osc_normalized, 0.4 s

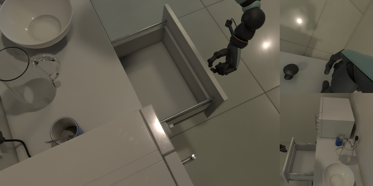R 92 218 123, 90 -17 -41, -25 57 -78, 6, tips 15 31 108, 22 61 109, 5 43 74, -11 40 66, -27 37 59. Base. Camera 578 406 1007, -21 -29 -93, -81 59 0

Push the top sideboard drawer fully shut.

[0.002, -0.007, -0.010, -0.007, 0.004, -0.005, 0.88, 0.000, 0.000, 0.000, 0.000, 0.000, 0.000, 0.000, 0.000, 0.000, 0.000, 0.000, 0.000, 0.000, 0.000, 0.000, 0.000, 0.000, 0.000]
